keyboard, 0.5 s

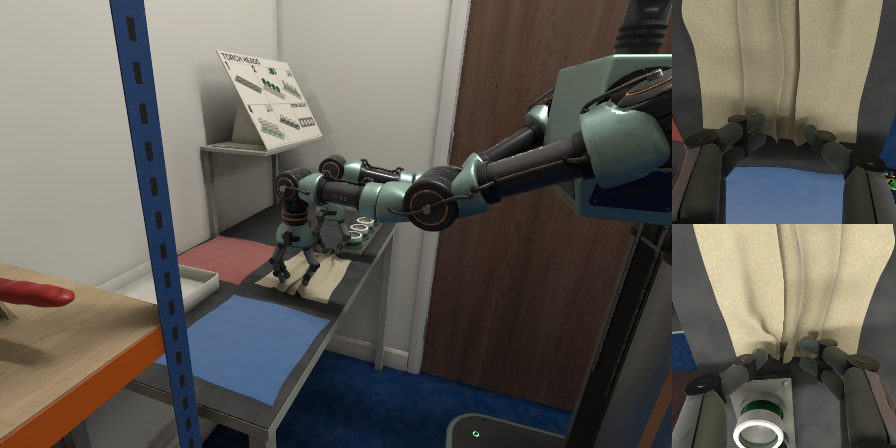R -6 429 978, -2 100 0, -93 -2 36, 33, tips 0 -26 146, 12 24 147, -12 24 147. L -88 430 793, -1 100 2, 93 2 -37, 38, tips 0 28 145, 12 -27 146, -12 -27 147. Base. Camera 1216, 1 34 94, 100 -3 0

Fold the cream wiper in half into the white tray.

R> a1 r7 L> r7 w1
